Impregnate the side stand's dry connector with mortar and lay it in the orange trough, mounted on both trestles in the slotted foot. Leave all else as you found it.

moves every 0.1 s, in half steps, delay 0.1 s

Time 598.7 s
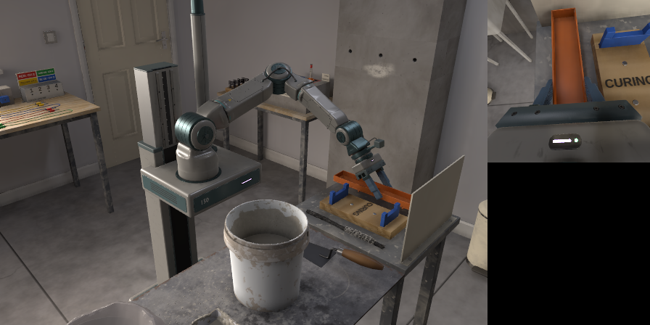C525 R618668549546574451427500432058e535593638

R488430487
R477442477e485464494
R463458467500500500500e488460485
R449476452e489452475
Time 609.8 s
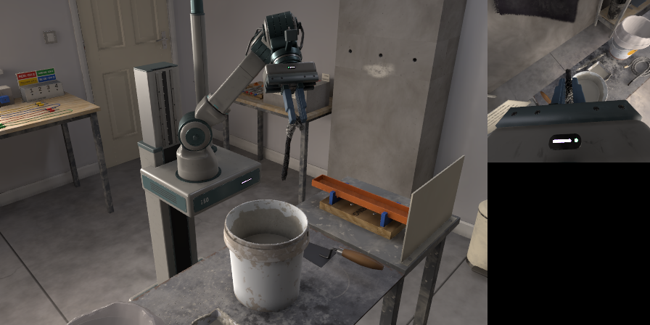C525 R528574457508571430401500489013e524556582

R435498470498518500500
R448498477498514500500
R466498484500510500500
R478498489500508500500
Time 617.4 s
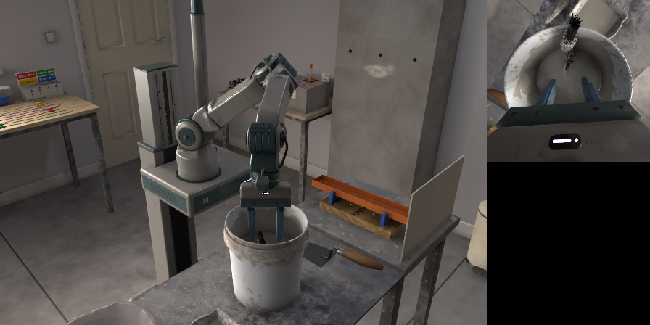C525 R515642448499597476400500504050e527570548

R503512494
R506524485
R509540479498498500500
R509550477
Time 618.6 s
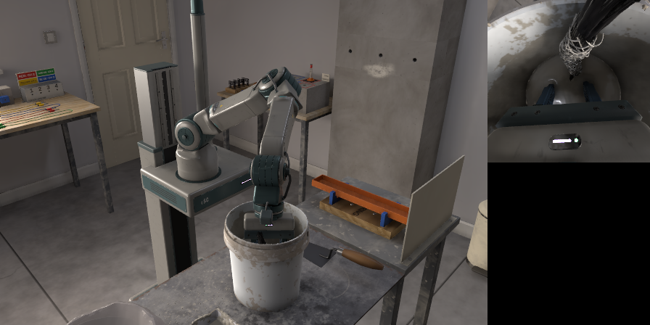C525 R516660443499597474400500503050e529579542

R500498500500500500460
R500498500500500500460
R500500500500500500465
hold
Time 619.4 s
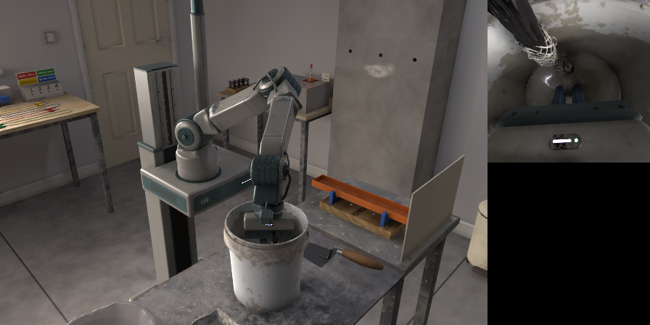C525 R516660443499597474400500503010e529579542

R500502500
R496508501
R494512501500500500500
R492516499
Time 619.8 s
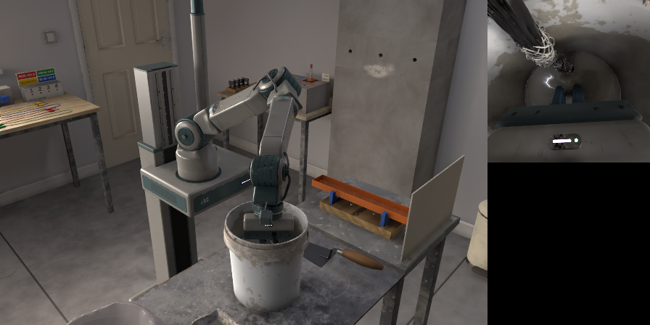C525 R516661443499597474400500503010e529579542

R494514499
hold
hold
R498500500
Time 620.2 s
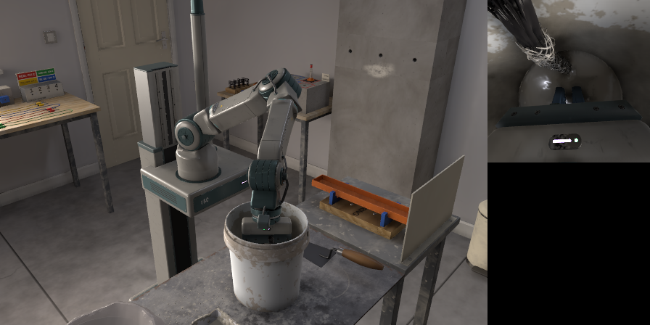C525 R515663443499597474400500503010e529579541

hold
R500500500500500500522
R501500508506500499500
R501502522512500498500
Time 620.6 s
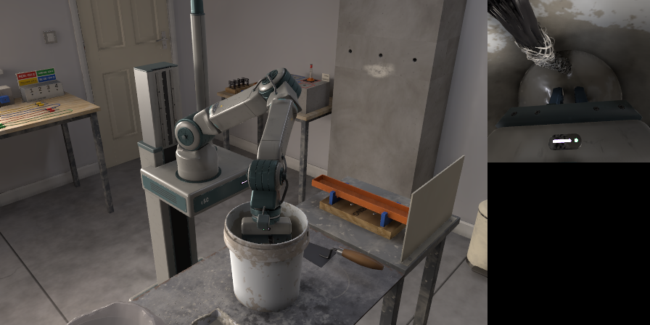C525 R515663444499597476400500503032e529579541

R499504538522500499500
R501504552530500500500
R502504558534500499500
R502504560534500499500
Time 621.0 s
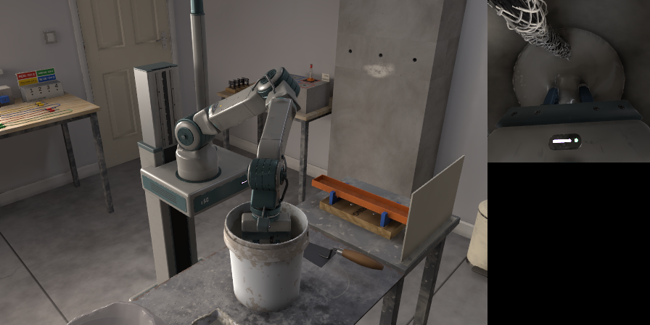C525 R515664454500600495400500504032e528578540

R501502550530500500500
R501502536522500499500
R499502520512500500500
hold
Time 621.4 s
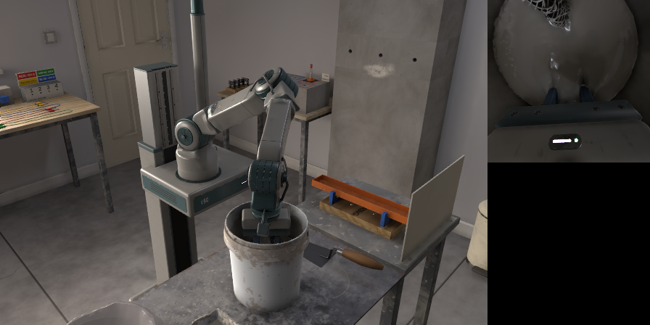C525 R515664462500599511400500504032e527578538

R500500502502500500500
hold
hold
R500500500500500500468
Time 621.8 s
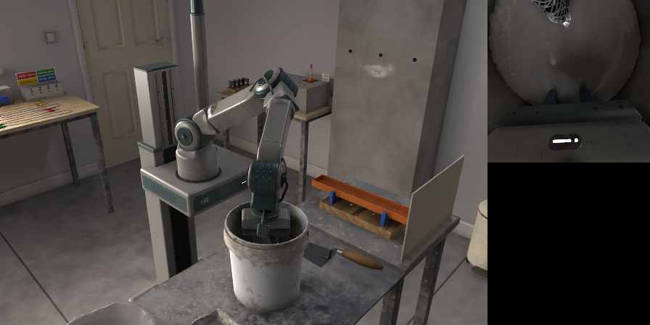C525 R515664462500599512400500504032e527578538

hold
hold
hold
hold
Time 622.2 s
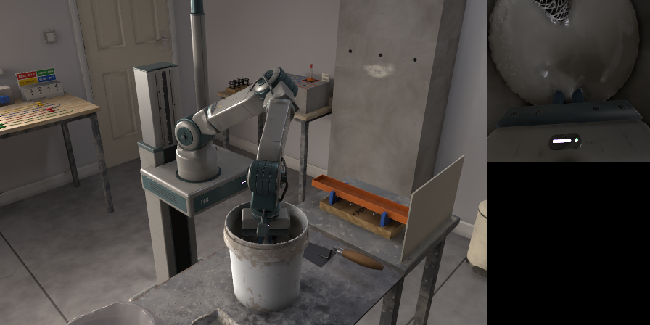C525 R515664462500599512400500504008e527578538

hold
R502496498
R501482494498500500500
R498460488494500501500
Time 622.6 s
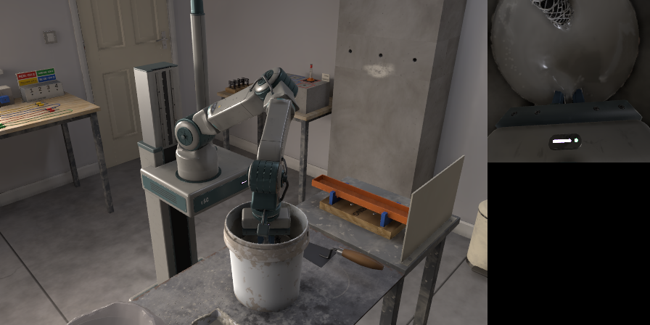C525 R515662462500599512400500504011e526578538

R498436484492498499500
R498426482492500499500
R498438484494500501500
R500456488496500501500
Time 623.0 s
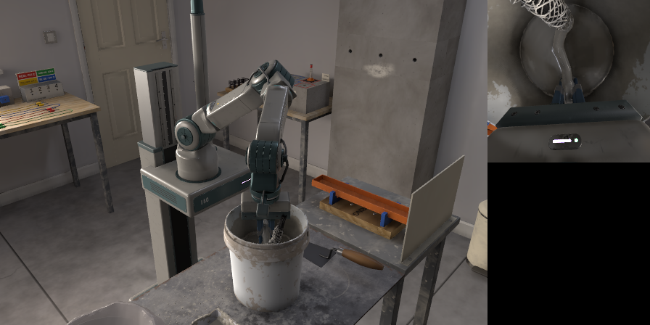C525 R515649458500600506400500503011e524572540

R501480494
hold
hold
hold
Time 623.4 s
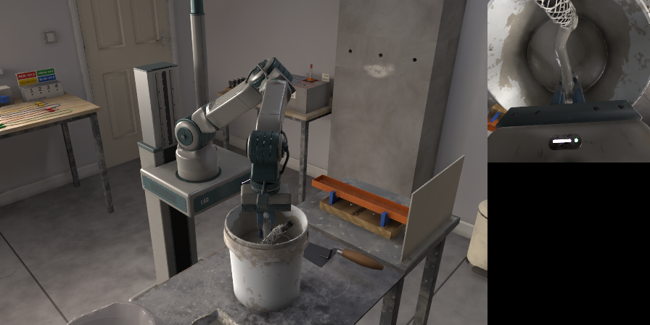C525 R515646457500600506400500504011e523572540

hold
hold
hold
hold
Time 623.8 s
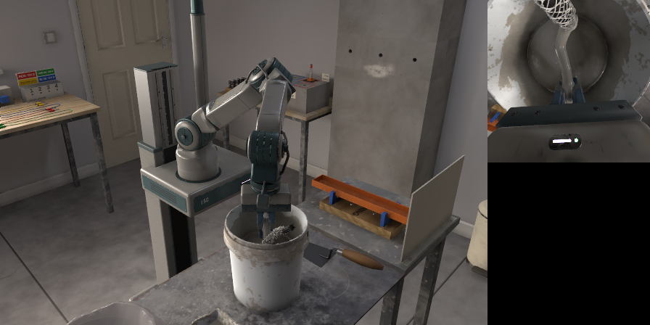C525 R515646457500600506400500504011e523572540

hold
hold
R500502502
R501516504
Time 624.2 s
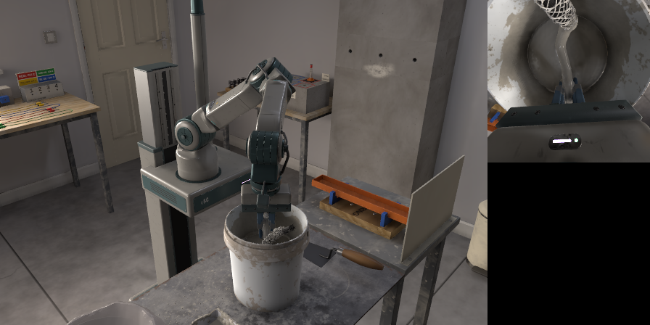C525 R515646458500600506400500504011e523572541

R499534508502500500500
R500556514506500499500
R500568518508500501500e517530490
R500560516508500501500e515530490
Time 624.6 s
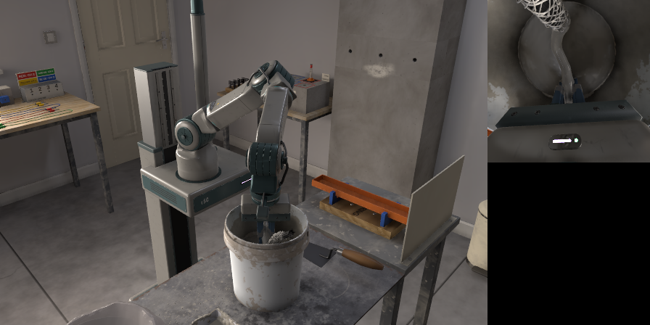C525 R515657460500600510400500504011e525576539

R502544514506500499500
R499524508
hold
hold
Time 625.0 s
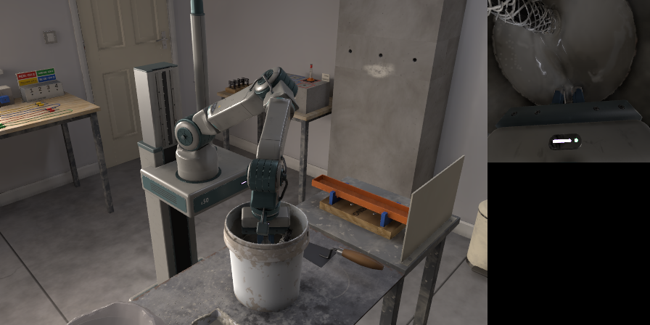C525 R515663462501599512400500504011e527578538

hold
R500500488494500501521
R501500474486500502500
R498502458476500501500
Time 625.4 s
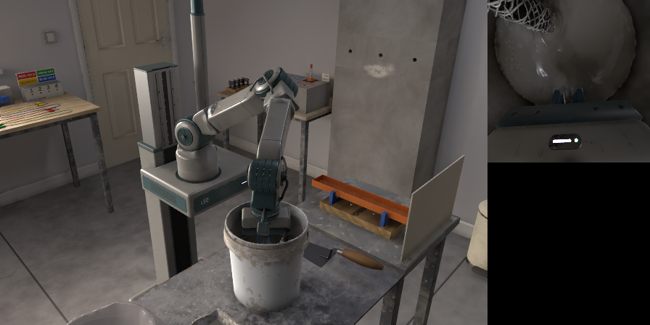C525 R515663460500600507400500504032e527578539

R499504446468500500500
R498502442466500501500
R499502444466500501500
R500500454472500500500
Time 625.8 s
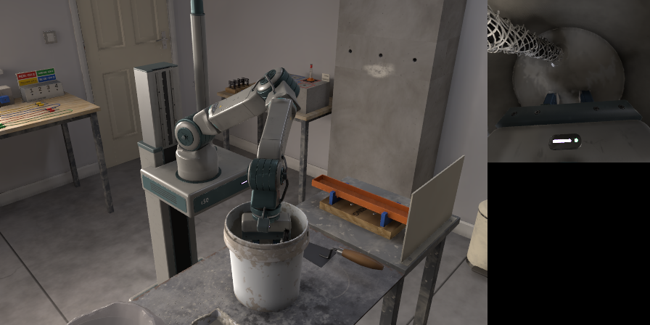C525 R515663448499599484400500503032e529579540

R498500468480500501500
R498500482
R499500494496500501500
hold
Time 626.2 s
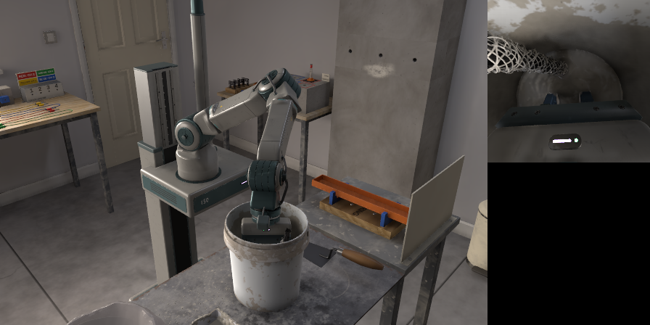C525 R515663443499597475400500503032e529579541

hold
hold
R500500500500500500468
hold
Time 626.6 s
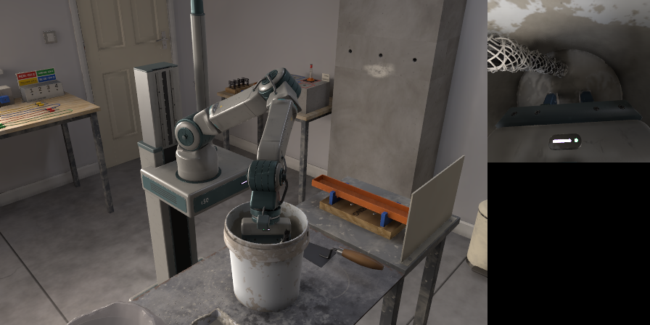C525 R515663443499597474400500503027e529579541

hold
hold
hold
hold
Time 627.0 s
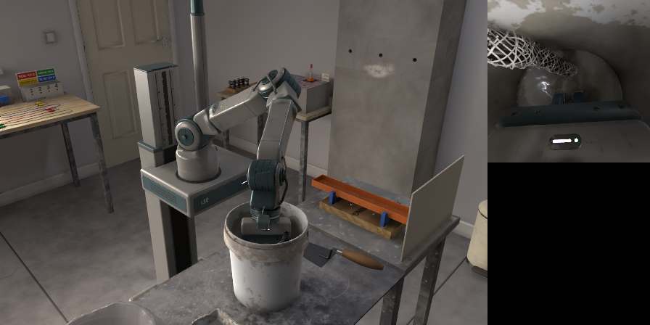C525 R515663443499597474400500503011e529579541

hold
hold
R501502510508500499521
R501502524516500500500
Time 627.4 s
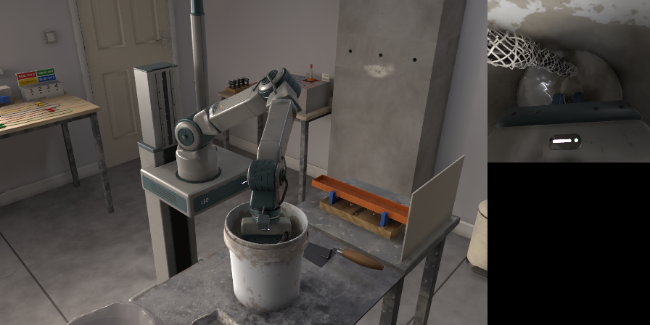C525 R515663444499597476400500503011e529579541

R501502540524500499500
R501504554530500500500
R500504559534500499500
R502502558534500499500
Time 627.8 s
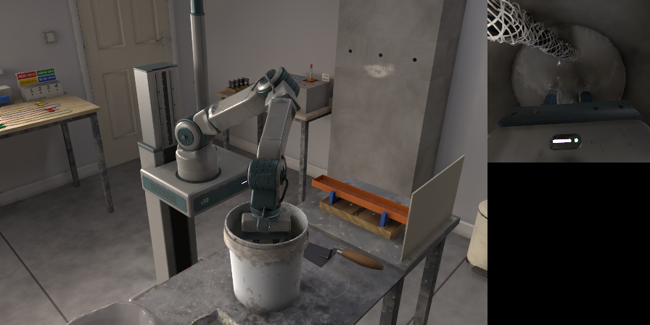C525 R515664454500600497400500503032e528578540

R500500546528500498500
R500500532520500499500
R500502516512500500500
R501502506
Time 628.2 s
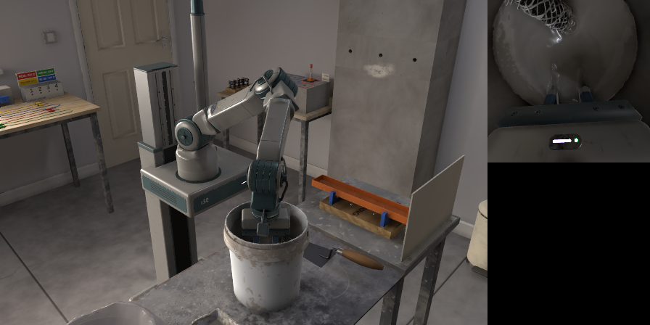C525 R515664462500599512400500504032e526578538

hold
hold
R500500500500500500468
hold
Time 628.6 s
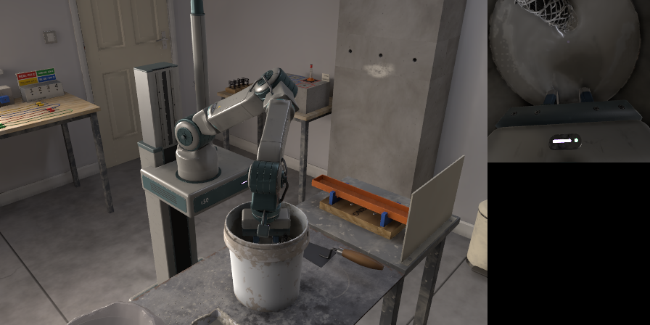C525 R515664462500599513400500504027e526578538

hold
hold
hold
hold
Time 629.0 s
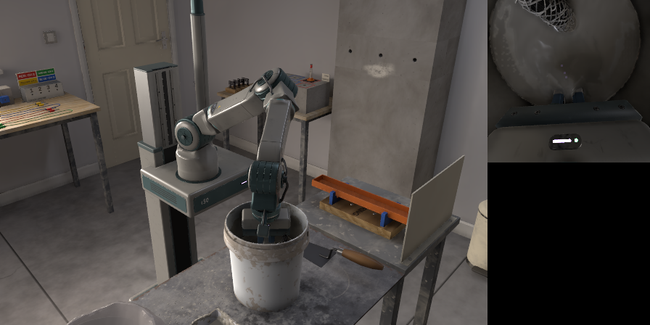C525 R515664462500599513400500504011e526578538

hold
R500488498498500500500
R499474494496500501500
R498452488494500499500
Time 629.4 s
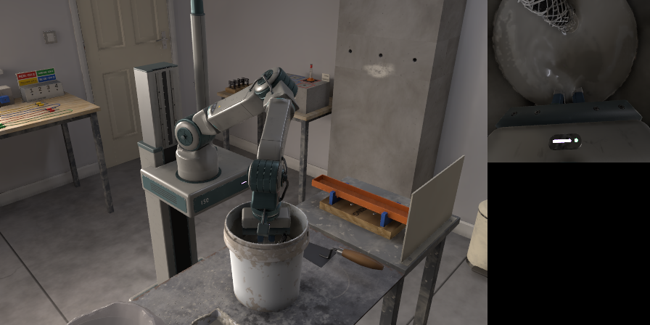C525 R515661461500599511400500504011e526577539

R500434482492500499500
R498432482492500501500
R500444488494500501500
R499480496498500500500
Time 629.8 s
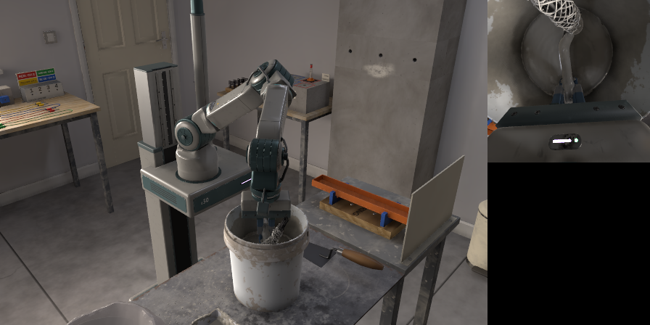C525 R515648458500600506400500504011e524572541

R501520504504500499500
R502552512506500499500
R500566516508500499500e517528492
R500560518506500499500
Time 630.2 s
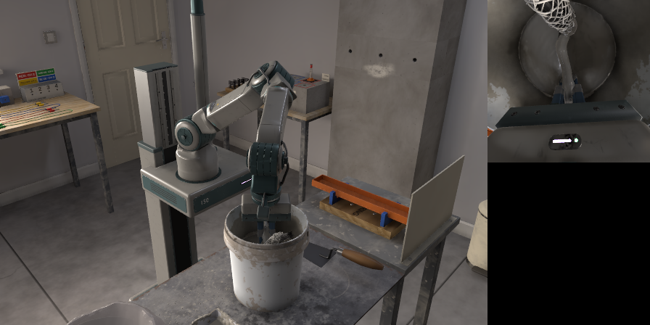C525 R515657460501600510400500504011e525576539

R502546512506500499500
R499526506
R498510502
hold
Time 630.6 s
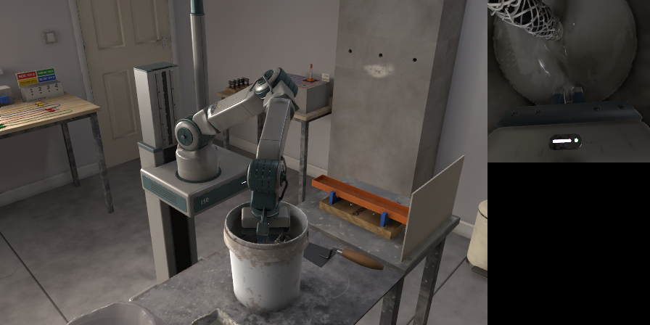C525 R515663462501599512400501504011e527578538

hold
hold
R500500498498500500521
R500500488492500501500
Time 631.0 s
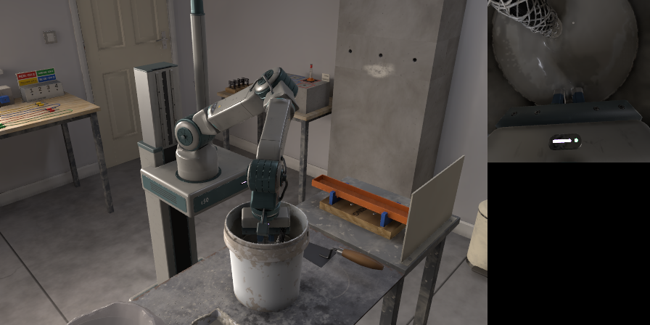C525 R515663462501599512400500504022e527578538

R499500474486500502500
R499502460478500501500
R499504446470500500500
R498502442466500501500
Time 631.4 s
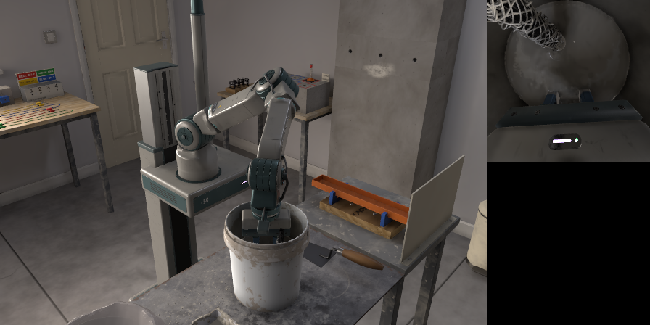C525 R515663454500600496400500503032e528579539

R499502444466500501500
R500500454472500500500
R500500468480500501500
R498500482488500502500
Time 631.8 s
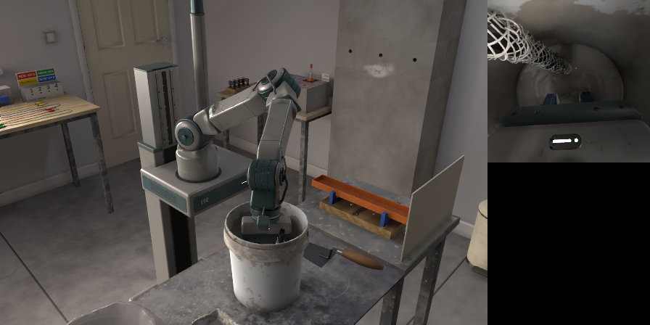C525 R515663444499597476400500503032e529579541

R499500494
hold
hold
R500500500500500500468
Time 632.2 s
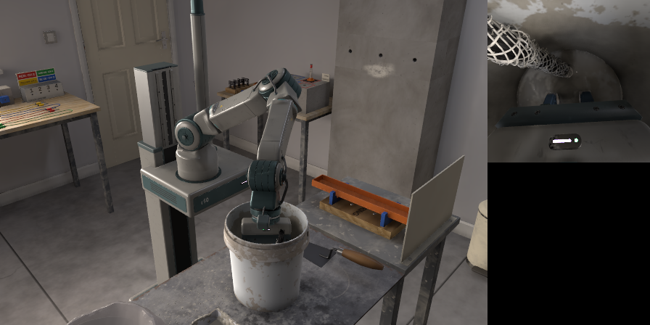C525 R515663443499597474400500503032e529579541

hold
hold
hold
hold
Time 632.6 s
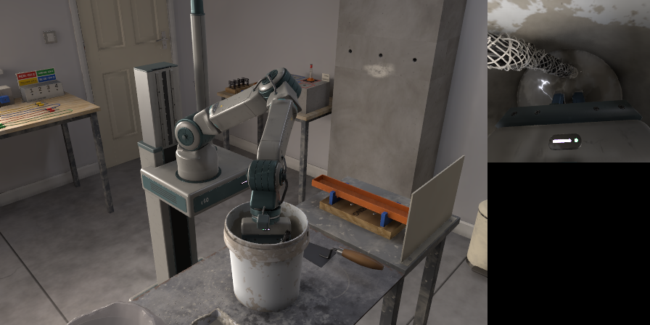C525 R515663443499597474400500503011e529579541

hold
hold
hold
R502502512508500499521
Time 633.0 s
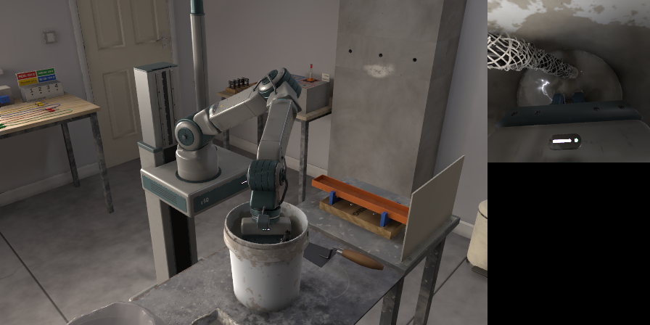C525 R515663443499597474400500503011e529579541

R501502526516500500500
R501502540524500499500
R501504552530500500500
R500504559534500499500
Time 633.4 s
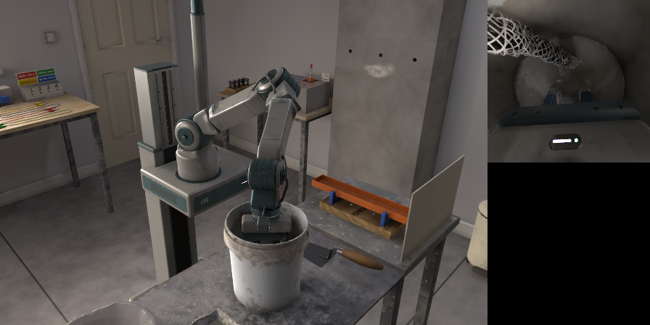C525 R515664451500599490400500503032e528578540

R500504559534500499500
R500500546528500500500
R500500532520500499500
R500500518512500500500
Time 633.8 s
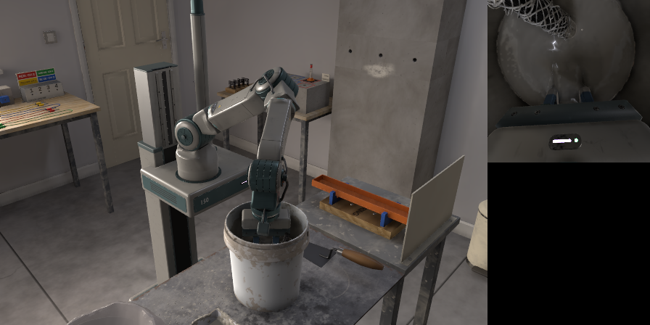C525 R515664461500599510400500503032e527578538

hold
hold
hold
hold
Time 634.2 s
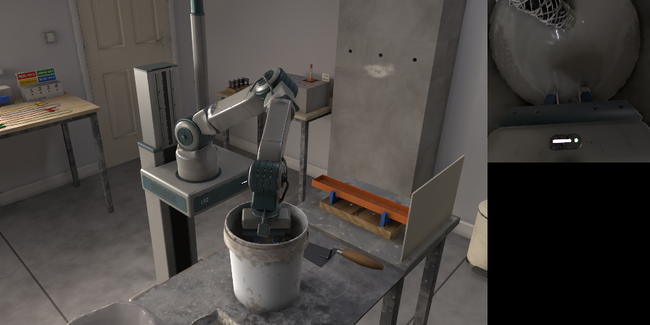C525 R515664462500599512400500503032e527578538

hold
R500502500500500500468
hold
hold
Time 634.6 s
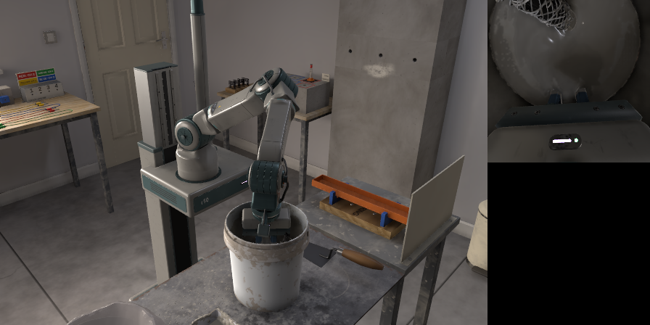C525 R515664462500599512400500503011e527579538

R500500500
hold
hold
R500496498
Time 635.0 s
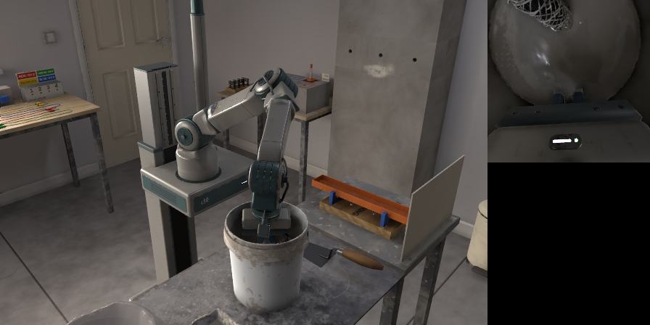C525 R515664462500599512400500503011e527579538

R499486496498500498500
R499472492496500499500
R499454490494500501500
R500442486494500501500
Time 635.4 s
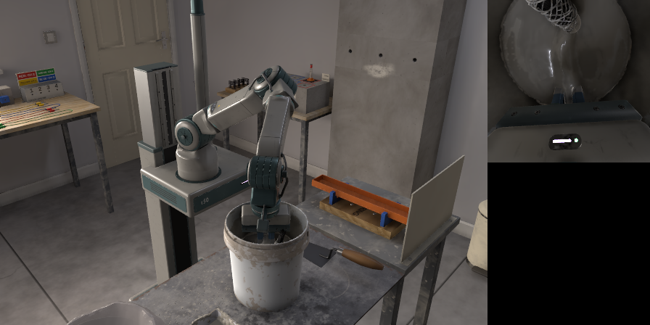C525 R515658461500600510400500503011e526576539

R500438486494500499500
R498444486494500499500
R499456490496500501500
R499474494498500500500
